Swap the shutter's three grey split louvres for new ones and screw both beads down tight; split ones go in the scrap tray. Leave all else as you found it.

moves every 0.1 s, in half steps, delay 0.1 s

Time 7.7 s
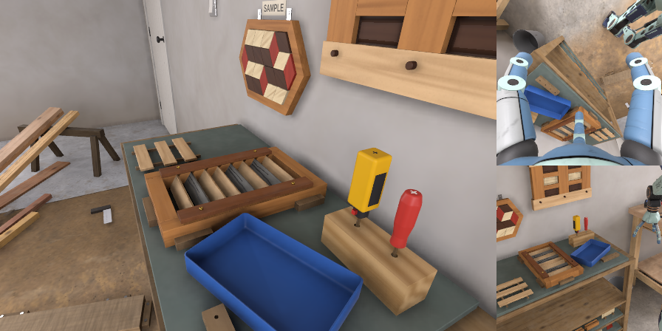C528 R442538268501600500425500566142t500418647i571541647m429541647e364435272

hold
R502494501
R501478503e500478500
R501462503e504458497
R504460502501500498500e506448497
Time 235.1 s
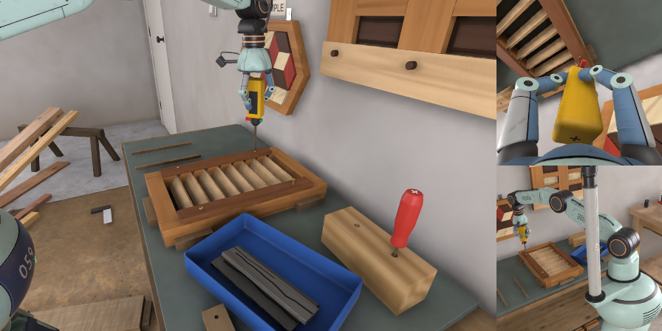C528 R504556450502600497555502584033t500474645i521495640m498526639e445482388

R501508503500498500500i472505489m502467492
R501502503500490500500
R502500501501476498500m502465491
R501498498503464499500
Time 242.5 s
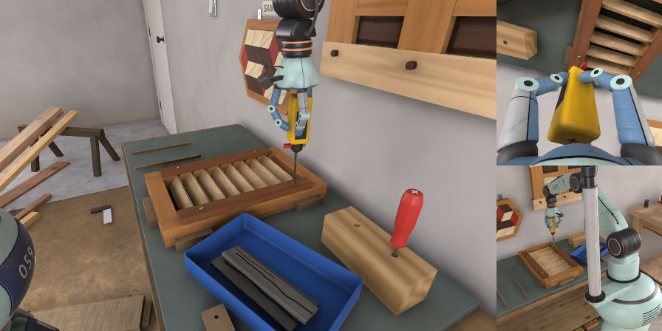C528 R526555401506600501481500598031t500474645i517498640m490525641e452461362

hold
hold
hold
hold
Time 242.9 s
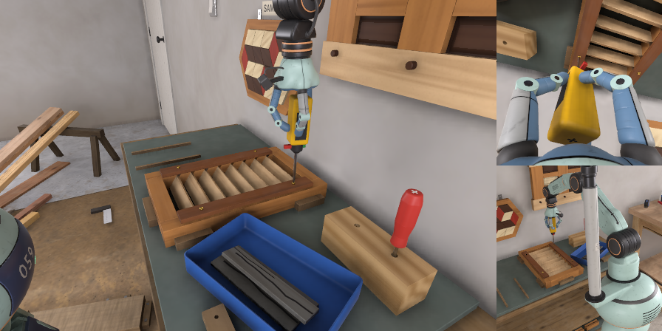C528 R526556401505600501481500598031t500474645i517498640m490525641e453461362

hold
Ri475500489m510470490
Ri474502489m506469491
hold
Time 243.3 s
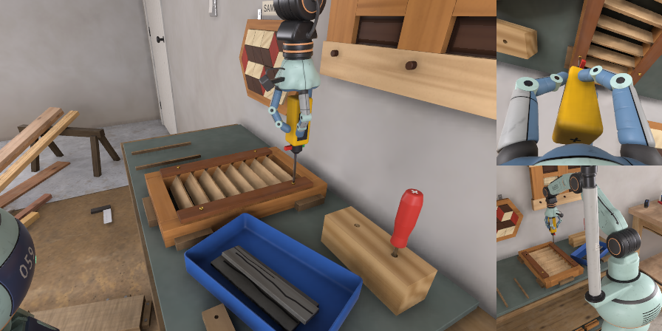C528 R527556401506600501480501598032t500474645i520495640m497527639e453461362

hold
R497518501i473503488m504468491
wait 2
R499520502m503467491
hold
Ri475501490m508471490
hold
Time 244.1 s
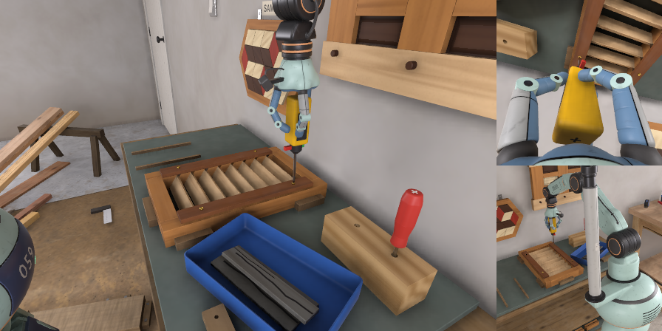C528 R526556401506600501480501598032t500474645i520495640m497527639e453461362

R499522502
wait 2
R499512502501498503500
R500502500501490503500
R501500498502476501500
R502500496502462501500
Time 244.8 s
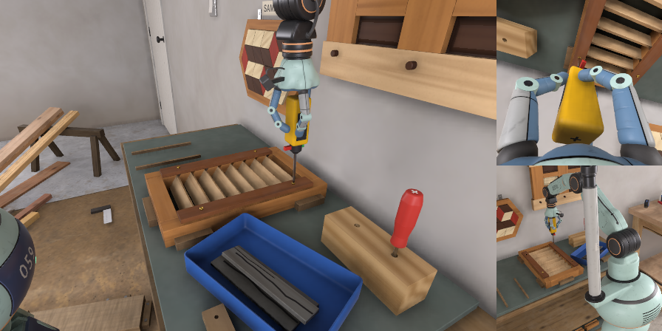C528 R526556401505600500476501597032t500474645i519496640m497527640e453461362

R502498496502452501500t500524489i476499488m512471487
R503496495502448501500
R503496495500448500500i478498489m516472485
R504496497500450500500
